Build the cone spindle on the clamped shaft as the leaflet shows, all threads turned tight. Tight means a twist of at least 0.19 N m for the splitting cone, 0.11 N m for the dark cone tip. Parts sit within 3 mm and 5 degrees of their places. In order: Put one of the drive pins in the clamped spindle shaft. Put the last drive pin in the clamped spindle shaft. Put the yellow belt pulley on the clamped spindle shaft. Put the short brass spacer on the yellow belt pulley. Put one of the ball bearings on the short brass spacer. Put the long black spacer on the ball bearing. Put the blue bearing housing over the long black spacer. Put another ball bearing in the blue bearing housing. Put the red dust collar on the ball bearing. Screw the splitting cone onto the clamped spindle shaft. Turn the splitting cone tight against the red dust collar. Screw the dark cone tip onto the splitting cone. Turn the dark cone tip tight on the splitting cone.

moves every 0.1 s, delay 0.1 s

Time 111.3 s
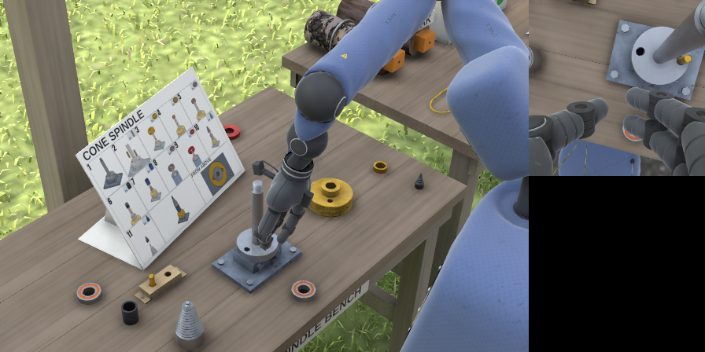C538 R504782556476597506559510580015t500480677i515518678m485518678e585669634

R471493455499520500500e435483465
R463496462499520500500e440472457
R457498469500519500500e446463452
R453501479500519500500e455468454
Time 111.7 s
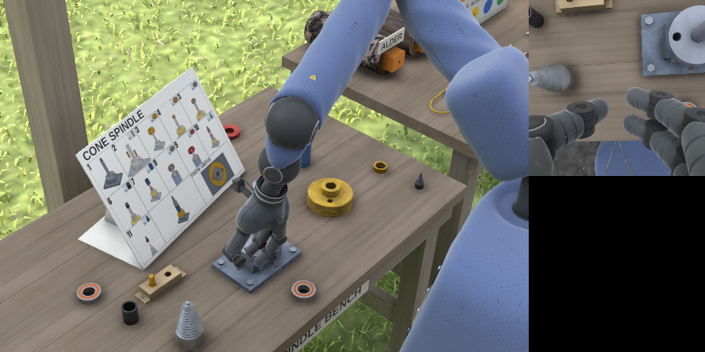C538 R490780540479597512580510560015t500480677i515518678m485518678e558657616

R451504487500519500500e461488465
R449506497500519501500e466505475
R449509503500519501500e468514481
R451512509500519501500e471507478
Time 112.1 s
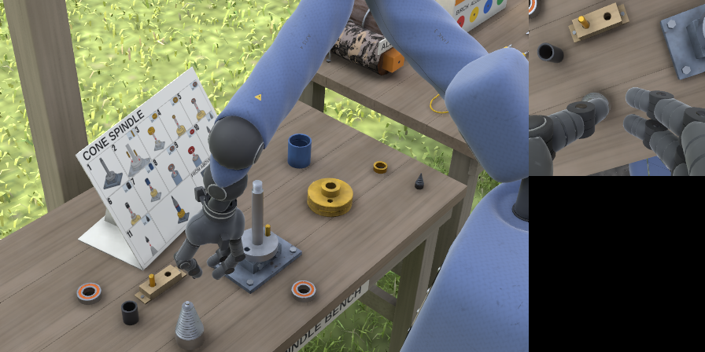C538 R471783537483597516592510538015t500480677i515518678m485518678e546654604

R452514512500519501500e473499473
R453516515500519502500e475507478
R457519517500519502500e476520486
R463524519501518501500
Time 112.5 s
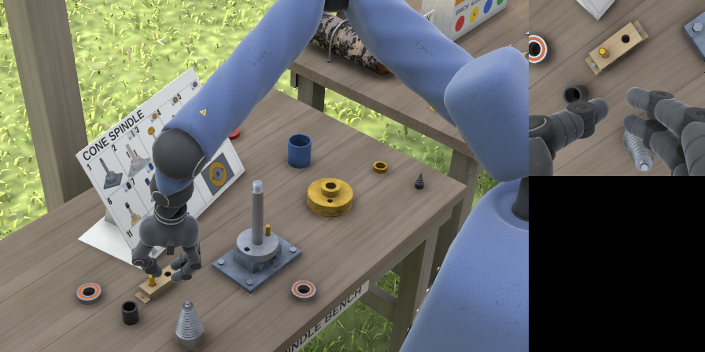C538 R449790544488597520599511508015t500480677i515518678m485518678e531658592

R471528518501516501500
R481525511501513501500
R492518506501508501500
R498509501500504501500
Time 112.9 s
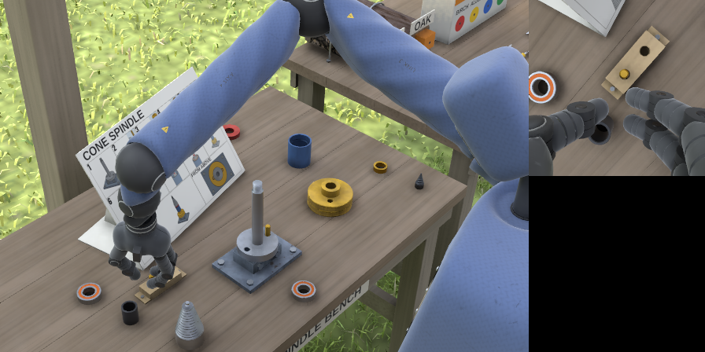C538 R440801549492597523599511489015t500480677i515518678m485518678e524668589

R500502500
hold
hold
R502505507
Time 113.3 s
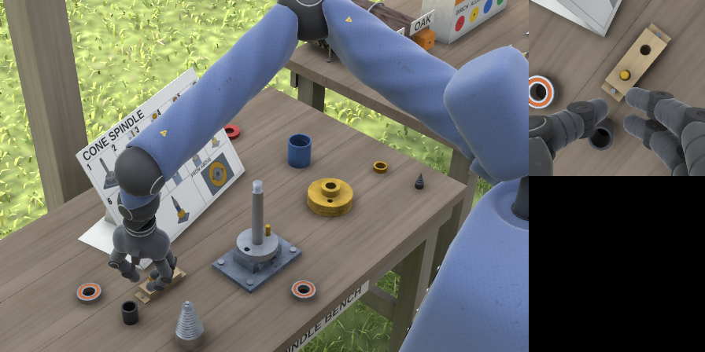C538 R440801549492597522599511487015t500480677i515518678m485518678e524669590

R503510514
R504513516
R504513513
R502513508
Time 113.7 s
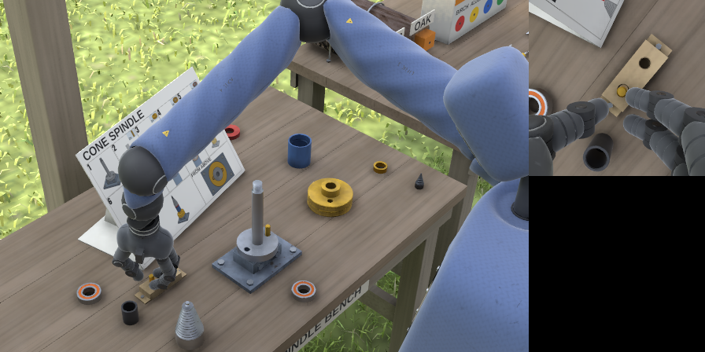C538 R441806555492597522599511488015t500480677i515518678m485518678e525671593

R501511503
R500506499
hold
hold
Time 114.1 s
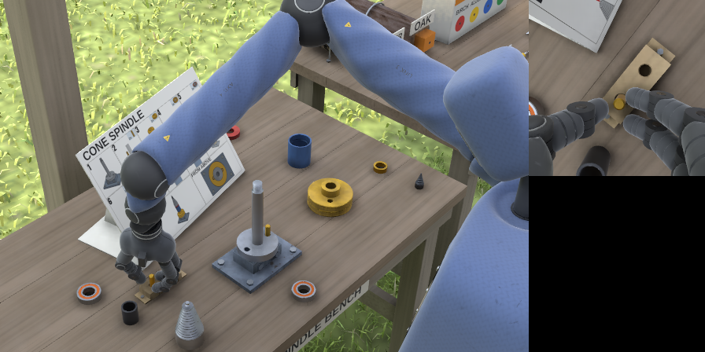C538 R441810557492597522599511488015t500480677i515518678m485518678e525674594

Rt500506499i500495500m500496500
hold
Rt500505500i500495500m500496500
Rt500504500i500495500m500496500
Rt500499500i500499500m500496500
